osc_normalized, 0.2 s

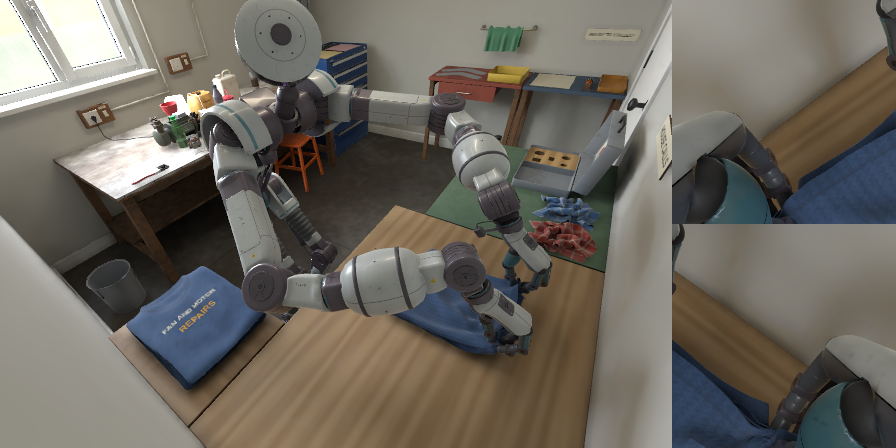R 932 -190 73, 0 0 -100, 100 9 0, 3, tips 22 48 151, 30 71 153, 6 71 153. L 928 14 72, 0 -1 -100, -100 9 0, 5, tips 22 -47 152, 30 -72 153, 6 -74 153. Base. Camera 915 -717 797, -51 59 -63, 79 60 -8

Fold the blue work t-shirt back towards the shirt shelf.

[-0.008, -0.001, 0.024, 0.000, 0.000, 0.000, 1.00, 0.000, 0.000, 0.000, 0.000, 0.000, 0.000, 0.000, 0.000, 0.000, -0.007, -0.001, 0.026, 0.000, 0.000, 0.000, 0.99, 0.000, 0.000, 0.000, 0.000, 0.000, 0.000, 0.000, 0.000, 0.000, 0.000, 0.000, 0.000]
